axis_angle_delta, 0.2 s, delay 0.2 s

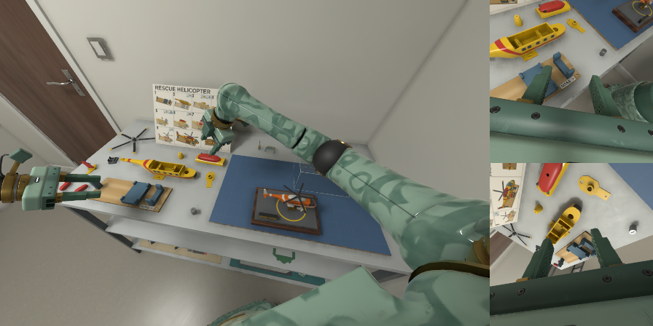R 608 -50 1007, 32 38 -87, -87 -24 -43, 56. L 555 298 983, 19 -80 -57, -97 -23 -1, 56. Base. Head -19 46. Camera 142 -26 1376, 66 -23 -72, -32 -95 0

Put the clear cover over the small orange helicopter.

right position: 1.5 2.3 2.0; rotation: 0.14 0.67 -0.73 35.7
left position: 0.1 -1.8 -0.1; rotation: 0.10 0.27 -0.96 1.9
base: 0.0 0.0 0.0
head: 0.1 0.0
